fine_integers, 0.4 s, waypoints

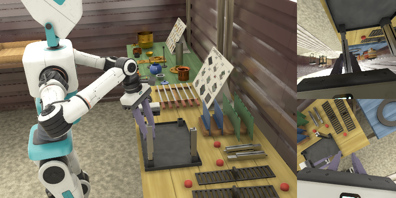R 375 -430 291, 24 0 -97, -72 -67 -18, 42. L 410 -294 156, -14 -85 -50, 99 -16 0, 26. Base. Camera 139 -1500 920, 20 88 -43, 97 -25 -6
37505,-43026,29150,-27653,12197,-3385,4170,40988,-29353,15580,17312,14747,-9966,2570,0,0,0

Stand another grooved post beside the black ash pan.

37465,-43026,29172,-27653,12198,-3387,4170,40991,-29354,14826,17300,14733,-9972,41,0,0,0
